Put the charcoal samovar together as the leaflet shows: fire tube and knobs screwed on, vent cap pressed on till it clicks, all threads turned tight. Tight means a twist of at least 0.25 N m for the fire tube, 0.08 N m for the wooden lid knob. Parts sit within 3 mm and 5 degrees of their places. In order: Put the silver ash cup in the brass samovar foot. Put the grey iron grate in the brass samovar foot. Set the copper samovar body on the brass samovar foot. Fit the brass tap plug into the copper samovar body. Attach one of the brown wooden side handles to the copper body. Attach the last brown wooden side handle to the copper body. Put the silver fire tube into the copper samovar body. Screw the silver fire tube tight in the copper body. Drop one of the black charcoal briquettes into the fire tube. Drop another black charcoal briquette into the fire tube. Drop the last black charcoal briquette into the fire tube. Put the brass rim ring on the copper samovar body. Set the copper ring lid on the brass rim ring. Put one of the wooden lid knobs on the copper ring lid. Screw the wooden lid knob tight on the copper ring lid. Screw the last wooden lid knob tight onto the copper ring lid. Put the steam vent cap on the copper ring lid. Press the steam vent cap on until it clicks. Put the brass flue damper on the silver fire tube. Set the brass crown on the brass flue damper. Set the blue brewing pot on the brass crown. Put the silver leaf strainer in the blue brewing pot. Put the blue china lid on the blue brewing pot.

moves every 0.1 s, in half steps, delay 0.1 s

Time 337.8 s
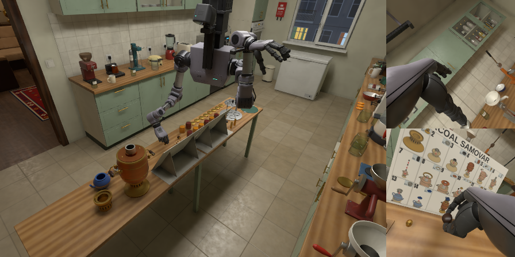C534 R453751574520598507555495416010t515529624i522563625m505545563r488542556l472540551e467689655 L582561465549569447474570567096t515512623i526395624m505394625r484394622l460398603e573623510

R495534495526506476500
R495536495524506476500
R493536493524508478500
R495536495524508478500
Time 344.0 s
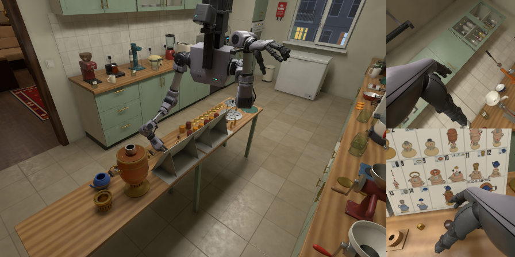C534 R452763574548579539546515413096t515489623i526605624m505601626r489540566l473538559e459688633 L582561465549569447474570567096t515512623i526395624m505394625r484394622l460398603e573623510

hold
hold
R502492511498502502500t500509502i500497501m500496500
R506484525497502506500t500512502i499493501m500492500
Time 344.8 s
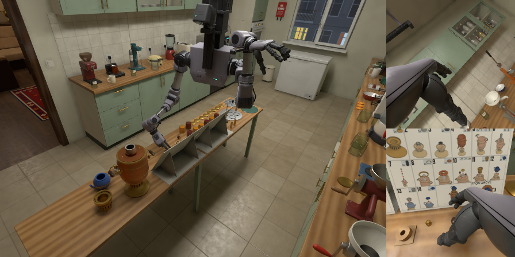C534 R455757585539586532541515410074t515504625i525593626m505594625r489540566l473538559e466688659 L582561465549569447474569567096t515512623i526395624m505394625r484394622l460398603e573623510

R514492606479504527500t500508500i499490500m500489500
R509504611477502526500t500507500i499489500m500489500
R507512611477502526500i499490500m500495500
R506514607477502526500t500503500i500495500m500495500
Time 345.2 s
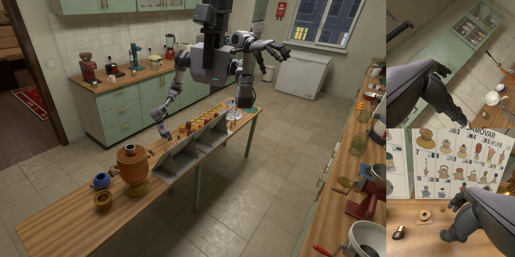C534 R457755604524595519537509408054t515513624i524582625m505581625r489540566l473538559e468679683 L582561465549569447474569567096t515512623i526395624m505394625r484394622l460398603e573623510

R505514598479502527500t500503500i500497500m500496500
R505512588482502523500t501500500m500499500
R503510563487500516500t500505500i500496500m500498500r500500499l500500499
R500506536492500511500t500502500i500499500r500500501l500500501
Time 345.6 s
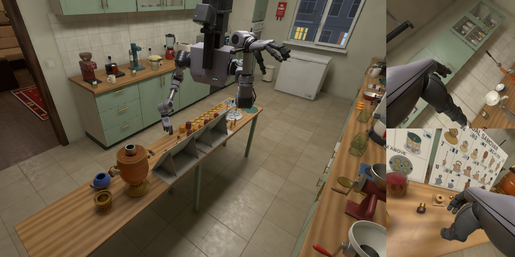C534 R457758627504600502535501406045t515516624i523576625m505577625r489540566l473538559e471660706 L582561465549569447474569567096t515512623i526395624m505394625r484394622l460398603e573623510

R499504518t500503500i500498500m500498500r500501500l500501500
Rt500499500i500501500r500500501l500500501
R500500500t500499500
hold
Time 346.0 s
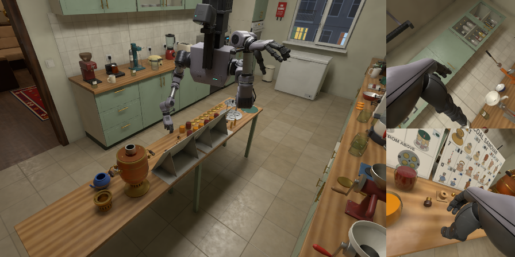C534 R457759630500600500535500406041t515519624i523574625m505575625r489540566l473538560e471658708 L582561465549569447474569567096t515512623i526395624m505394625r484394622l460398603e573623510

Rm500501500 B500500501
B502499508
B505497520
B508496535
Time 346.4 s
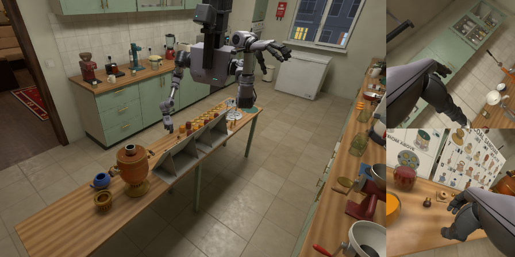C534 R456759628501600500536500407042t515518624i523575625m505576625r489540566l473538560e470658707 L584561465550569448473569567096t515512623i526395624m505394625r484394622l460398603e574623510

B511494549
B514493559
B516492567
B517492570
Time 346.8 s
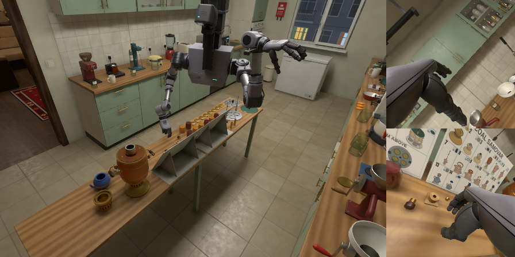C534 R452759609500600500552500415043t515518624i523575625m505576625r489540566l473538560e451658688 L607561472559569458462570561096t515512623i526395624m505394625r484394622l460398603e589623514

B517491573
B516492569
B515493565
B513493556
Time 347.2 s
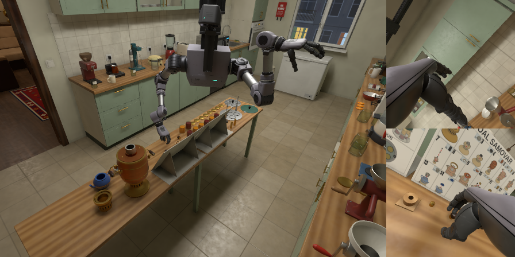C534 R451759586500600500569500428043t515518624i523575625m505576625r489540566l473538560e434658663 L632561485566569471450570551096t515512623i526395624m505394625r484394622l460398603e606623523

B511494547
B508496534
B505498520
hold
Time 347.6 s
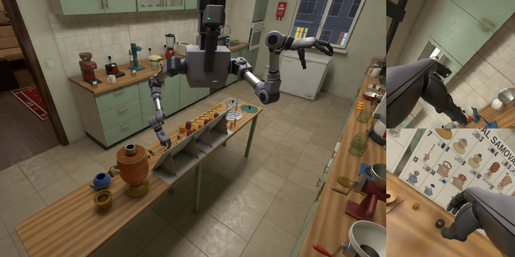C534 R453759574500600500577500436043t515518624i523575625m505576625r489540566l473538560e427658649 L644561493569569479444570545096t515512623i526395624m505394625r484394622l460398603e614623528

hold
hold
hold
hold
R500504500
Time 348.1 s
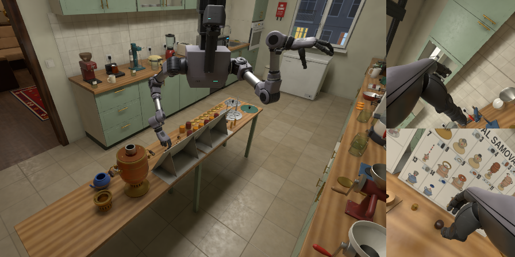C534 R453759574500600500577500436043t515518624i523575625m505576625r489540566l473538560e427658649 L644561494569569479444570545096t515512623i526395624m505394625r484394622l460398603e614623528

R500508500
R502512502
R502512502
R502512502
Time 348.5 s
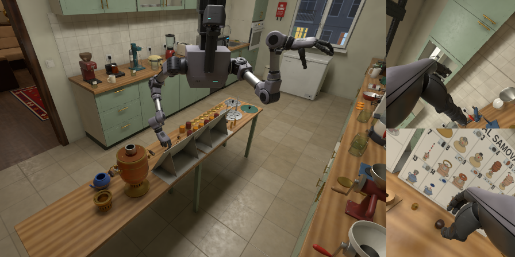C534 R453761575500600500577500436043t515518624i523575625m505576625r489540566l473538560e428660649 L644561494569569479444570545096t515512623i526395624m505394625r484394622l460398603e614623528

R500510500
R500506500500500502500
hold
hold
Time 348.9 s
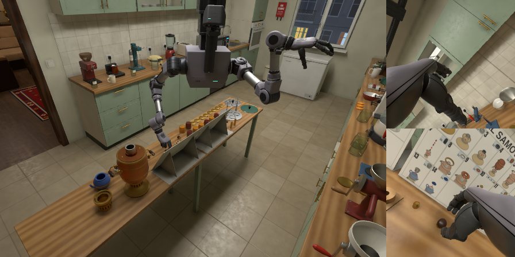C534 R453763575500600500577500436043t515518624i523575625m505576625r489540566l473538560e430661649 L644561494569569479444570545096t515512623i526395624m505394625r484394622l460398603e614623528

hold
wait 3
R500504500
R500510500
R500520500
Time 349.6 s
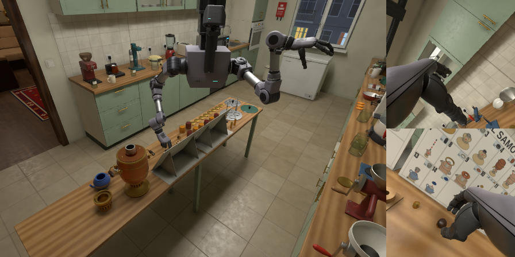C534 R453763575500600500577500436043t515518624i523575625m505576625r489540566l473538560e430661648 L644561494569569479444570545096t515512623i526395624m505394625r484394622l460398603e614623528

R498526502
R498528502500500498500
R498528500
R500522500
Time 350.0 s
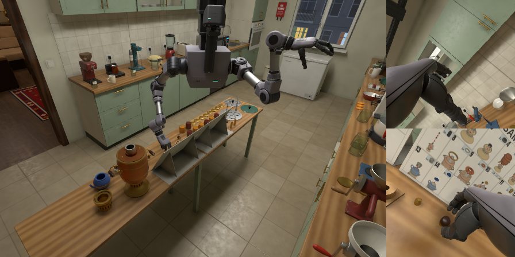C534 R453769575500600500577500436043t515518624i523575625m505576625r489540566l473538560e432665646 L644561494569569479444570545096t515512623i526395624m505394625r484394622l460398603e614623528

R500514500t500502500i500498500m500498500
Rt500505500i500495500m500495500
hold
Rt500504500i500495500m500495500
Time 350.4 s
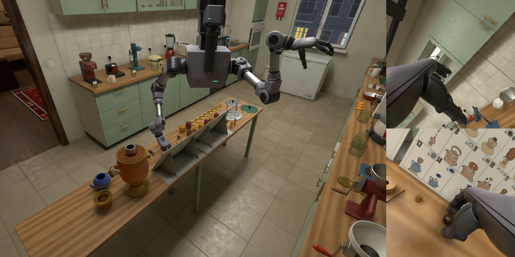C534 R453771575500600500577500436037t515521624i523572625m505573625r489540566l473538560e433666645 L644561494569569479444570545096t515512623i526395624m505394625r484394622l460398603e614623528

Rt500504500i500495500m500495500
Rt500504500i500495500m500495500
Rt500504500i500495500m500495500
Rt500504500i500495500m500495500
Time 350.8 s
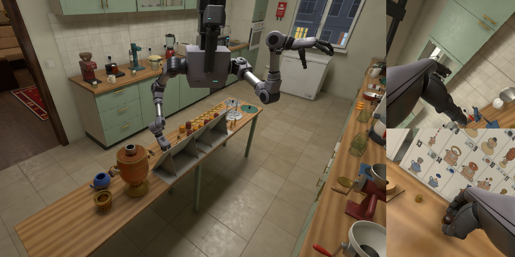C534 R453771575500600500577500436026t515525624i522566625m505567625r489540566l473538560e433666645 L644561494569569479444570545096t515512623i526395624m505394625r484394622l460398603e614623528

Rt500504500i500495500m500495500
Rt499500500i500499500m500495500
Rt500499500m500495500
Rt500504499i500497499m500499499l500500499
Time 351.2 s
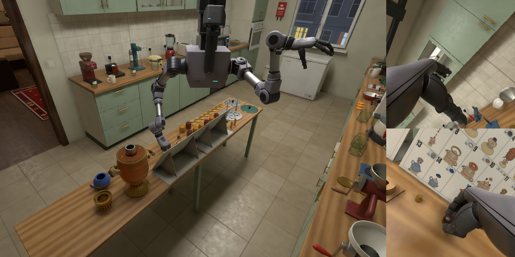C534 R453771575500600500577500436021t515526625i522563626m505562626r489540566l473538560e433666645 L644561494569569479444570545096t515512623i526395624m505394625r484394622l460398603e614623528

Rt501511498i500494499m500498499r500500498l500500498
R500500502t501509498i500496499m500500499r500500497l500500497
R500494500i500496499m500498499
R500484500t501508498i500495498r500500497l500500498
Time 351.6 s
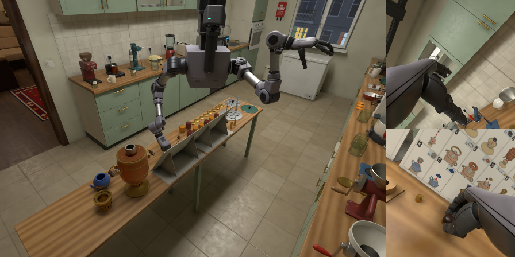C534 R453771575500600500577500436020t515528624i522563626m505562625r489540565l473538558e433666645 L644561494569569479444570545096t515512623i526395624m505394625r484394622l460398603e614623528

R499470496t501508498i499494498m500496498r500500497l500500498
R498456487t501509498l500500498
R497444473r500500497l500500498
R493438458500498500500l500500498
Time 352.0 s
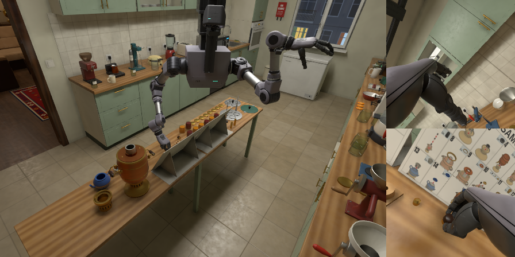C534 R453763573500600500577500436019t515528624i522563625m505561625r489540561l473538555e428661647 L644561494569569479444569545096t515512623i526395624m505394625r484394622l460398603e614623528

R488434439r500501497l500501498
R486434429500496500500
R487432425
R487432423498496500500m500497499r500501498l500501498
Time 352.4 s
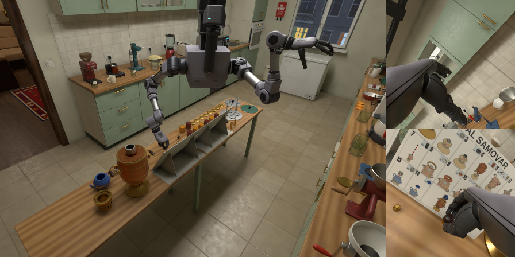C534 R450749559500600500578500438019t515528624i522563625m505561625r488541558l473538553e415657638 L644561494569569479444570545096t515512623i526395624m505394625r484394622l460398603e614623528

R487430423
R487432425500496500500
R487432423
R485432420500496500500
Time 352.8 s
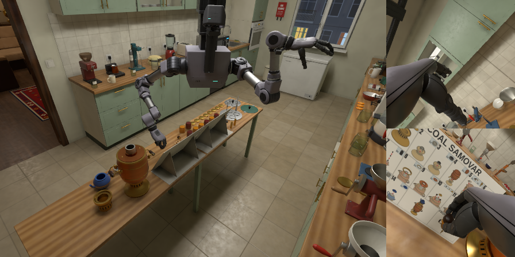C534 R447734543500600500580500440019t515528624i522563625m505561625r488542556l472539551e401650622 L644561494569569479444570545096t515512623i526395624m505394625r484394622l460398603e614623528

R487432423
R487432425500498500500
R487432425500496500500
R485432422
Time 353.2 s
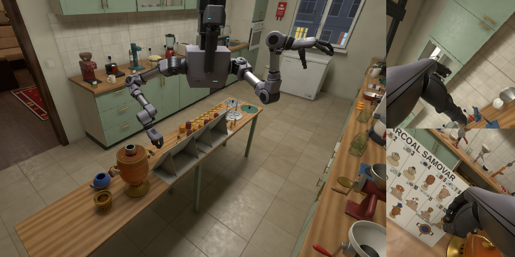C534 R445719526500600500581500442019t515528624i522563625m505561625r488542556l472539551e391639604 L644561494569569479444570545096t515512623i526395624m505394625r484394622l460398603e614623528

R485430420498496500500
R487432425
R487432425500498500500
R487432423500496500500
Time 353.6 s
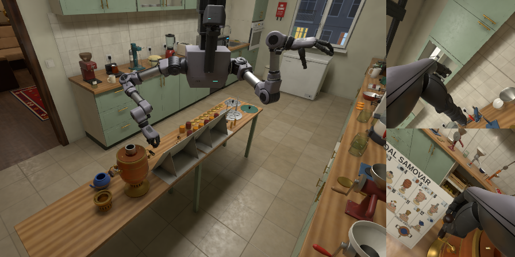C534 R441703509500600500583500444019t515528624i522563625m505561625r488542556l472539551e390638593 L644561494569569479444570545096t515512623i526395624m505394625r484394622l460398603e614623528

R489432421
R487434425500496500500t502510498i499493499r500501500l500501499
R480436426500494500500t502512497i499493498m500496498
R472444428500494500500
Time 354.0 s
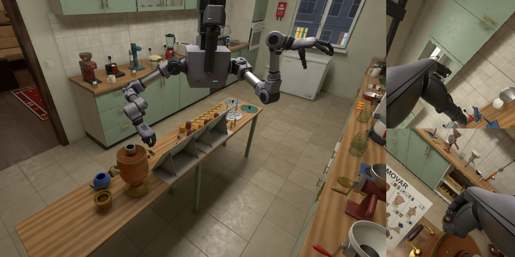C534 R439690494501600500584499446019t515528624i522563626m505561625r488542556l472539551e397649583 L644561494569569479444570545096t515512623i526395624m505394625r484394622l460398603e614623528

R457456432500490500500i499492497
R442470439500486502500t501512497m500496499
R426482445500482502500
R418494455500480502500
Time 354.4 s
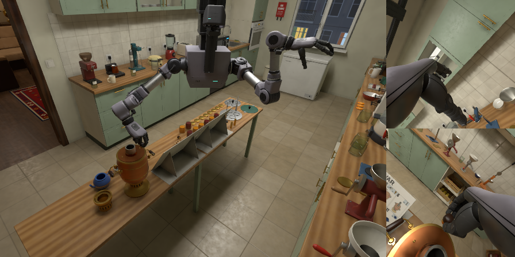C534 R428680477501600500589499454019t515528624i522562625m505561625r488543556l472540550e408654561 L644561494569569479444570545096t515512623i526395624m505394625r484394622l460398603e614623528

R418510472500480502500
R422524491500482502500
R430534508500484502500
R442538516500488502500
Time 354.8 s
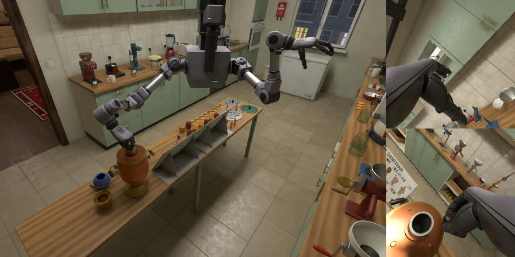C534 R413681472502600500594499467019t515528624i522562625m505561625r488543556l472540550e411650552 L644561494569569479444570545096t515512623i526395624m505394625r484394622l460398603e614623528

R456532517500492502500
R474520512500496502500
R487510506
hold
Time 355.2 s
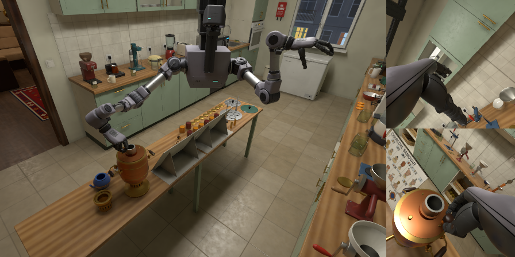C534 R403688475501600500596499473019t515528624i522562625m505561625r488543556l472540550e410649552 L644561494569569479444570545096t515512623i526395624m505394625r484394622l460398603e614623528

hold
hold
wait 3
R500502500
R500508500
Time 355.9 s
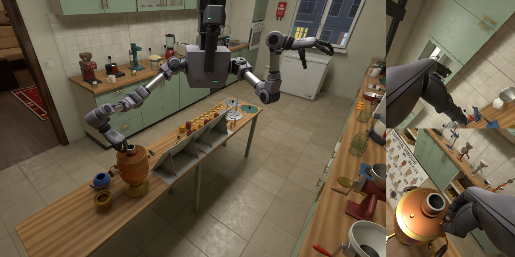C534 R403688475501600500596499473019t515528624i522562625m505561625r488543556l472540550e410649552 L644561494569569479444570545096t515512623i526395624m505394625r484394622l460398603e614623528

R500512498502500498500
R498512498
R498510498500500498500
R500510498501500496500
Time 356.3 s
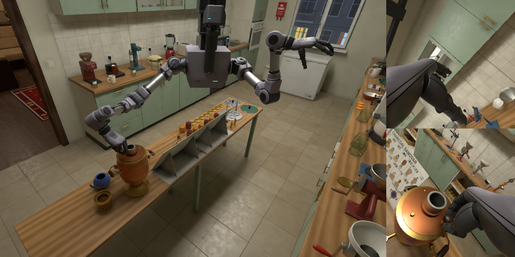C534 R402691475502600501596498473019t515528624i522562625m505561625r488543556l472540550e411649550 L644561494569569479444570545096t515512623i526395624m505394625r484394622l460398603e614623528

R500508498
R500506498
R500506500
R500506502
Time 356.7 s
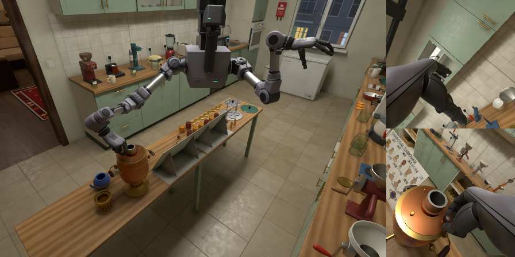C534 R403693475503600501596497473019t515528624i522562625m505561625r488543556l472540550e412649549 L644561494569569479444570545096t515512623i526395624m505394625r484394622l460398603e614623528

R500504500
R498504500
R500504500
R500506500
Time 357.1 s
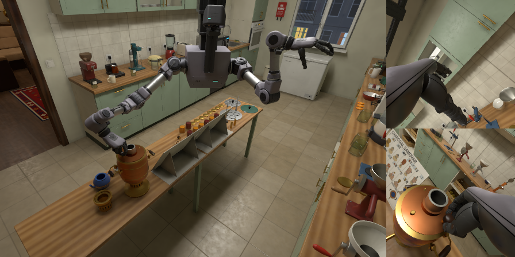C534 R403694475503600501596497473019t515528624i522562625m505561625r488543556l472540550e412649549 L644561494569569479444570545096t515512623i526395624m505394625r484394622l460398603e614623528

R500506500
R500504500
R500504500
R500506500
